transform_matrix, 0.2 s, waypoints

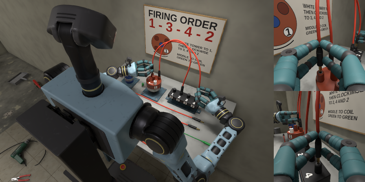R 486 -227 147, 46 88 9, 89 -46 2, 0, tips 19 -10 131, 19 6 131, -19 9 130, -19 -14 130. L 499 70 180, 64 -76 7, -76 -65 -4, 0, tips 18 8 131, 19 -8 132, -19 -11 131, -19 13 131. Base. Camera -161 -344 799, 54 44 -72, 57 -82 -7
right matrix: -0.058 0.886 0.459 0.486 -0.074 -0.462 0.884 -0.227 0.996 0.018 0.093 0.147; gripper: 0.000; thumb: 0.019 -0.010 0.131; index: 0.019 0.006 0.131; middle: -0.019 0.009 0.130; ring: -0.019 -0.014 0.130
left matrix: -0.075 -0.762 0.643 0.499 0.027 -0.646 -0.763 0.070 0.997 -0.040 0.069 0.180; gripper: 0.000; thumb: 0.018 0.008 0.131; index: 0.019 -0.008 0.132; middle: -0.019 -0.011 0.131; ring: -0.019 0.013 0.131
base: 0.000 0.000 0.000

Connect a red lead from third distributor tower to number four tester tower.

right matrix: -0.054 0.887 0.459 0.486 -0.066 -0.462 0.884 -0.227 0.996 0.017 0.084 0.132; thumb: 0.019 0.007 0.122; index: 0.019 -0.020 0.116; middle: -0.019 -0.013 0.118; ring: -0.019 0.009 0.119
left matrix: -0.072 -0.762 0.643 0.499 0.022 -0.646 -0.763 0.070 0.997 -0.041 0.063 0.165; thumb: 0.018 -0.010 0.123; index: 0.019 0.018 0.116; middle: -0.019 0.015 0.117; ring: -0.019 -0.013 0.117
